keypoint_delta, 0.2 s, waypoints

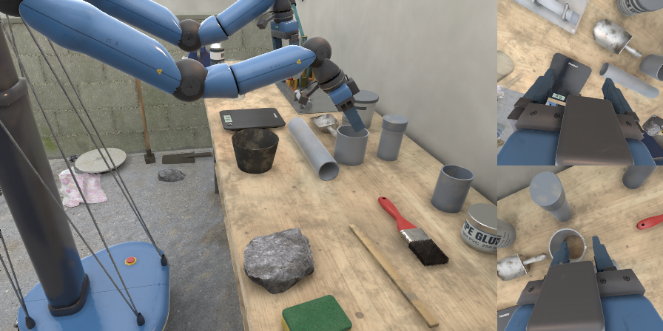R 294 386 890, 57 82 0, -1 0 -100, 46. L 131 298 1215, 15 99 1, 43 -5 -90, 94. Camera 521, 0 51 86, 100 -1 0

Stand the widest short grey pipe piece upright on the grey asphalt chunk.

R500503500 L500501500
